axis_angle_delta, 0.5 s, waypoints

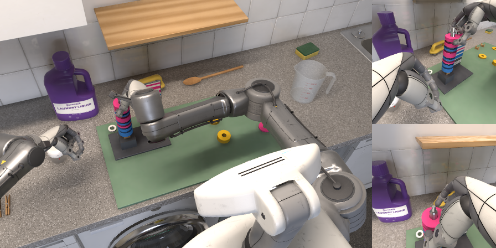R 696 82 233, 39 43 -82, 82 -57 8, 36, tips 13 14 127, 16 87 128, 7 47 80, -11 43 71. L 595 241 184, -23 -53 -82, -92 40 0, 0, tips 18 -43 122, 20 -56 123, 7 -47 73, -10 -44 65. Camera -78 221 1054, 57 -28 -77, -41 -91 3

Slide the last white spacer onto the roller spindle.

right position: -3.7 -7.2 -0.8; rotation: -0.01 0.34 0.94 1.1; gripper: 2.9; thumb: 0.0 0.4 -0.1; index: 0.1 -0.4 -0.1; middle: 0.0 0.0 -0.1; ring: 0.0 0.0 0.0
left position: 6.1 -3.9 -3.6; rotation: 0.37 -0.35 -0.86 15.3; gripper: 2.4; thumb: -0.3 2.0 0.0; index: -0.3 -2.3 0.0; middle: -0.1 0.0 0.6; ring: 0.0 0.1 0.5
